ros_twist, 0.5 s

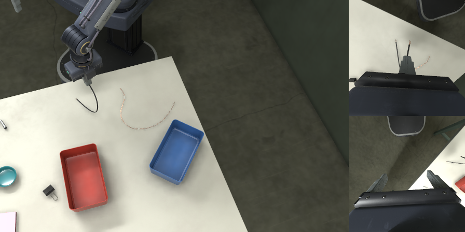R 431 -25 283, 0 0 -100, 0 100 0, 110. L 454 298 113, 0 1 -100, -93 36 0, 0. Camera 924 818 1221, -42 -16 -89, -52 85 9

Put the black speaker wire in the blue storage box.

right_twist: {linear: {x: 0.000, y: 0.000, z: 0.000}, angular: {x: 0.00, y: 0.00, z: 0.00}}
right_gripper: {position: 0.110}
left_twist: {linear: {x: 0.001, y: 0.173, z: 0.126}, angular: {x: 0.04, y: -0.01, z: -0.63}}
left_gripper: {position: 0.000}
